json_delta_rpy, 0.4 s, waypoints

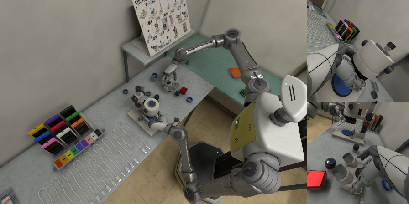R 592 -333 71, -20 17 -96, 59 81 2, 104, tips 9 -10 133, 25 112 135, 7 113 136, -11 43 71. L 631 14 127, 61 -76 -22, -78 -63 1, 77, tips 11 -3 134, 26 -96 136, 7 -96 135, -11 -47 60. Base. Camera 501 492 995, 13 -54 -83, -94 -34 7

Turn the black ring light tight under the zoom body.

{"right": {"position": {"x": 0.1, "y": 0.2, "z": -0.1}, "thumb": {"thumb_x": -0.5, "thumb_y": 0.4, "thumb_z": 0.4}, "index": {"index_x": 0.3, "index_y": -0.4, "index_z": 0.2}, "middle": {"middle_x": 0.0, "middle_y": -0.3, "middle_z": 0.0}, "ring": {"ring_x": 0.0, "ring_y": -0.1, "ring_z": 0.0}}, "left": {"position": {"x": -0.1, "y": -1.6, "z": 0.5}, "rotation": {"roll": -0.6, "pitch": -0.3, "yaw": 16.0}, "grip": 0.61, "thumb": {"thumb_x": 0.0, "thumb_y": -6.4, "thumb_z": -0.5}, "index": {"index_x": -0.1, "index_y": 2.1, "index_z": 0.0}, "middle": {"middle_x": -0.5, "middle_y": 3.1, "middle_z": -0.5}, "ring": {"ring_x": 0.0, "ring_y": 0.7, "ring_z": 0.3}}, "base": {"forward": 0.1, "left": 0.1, "turn_left": 0.0}}
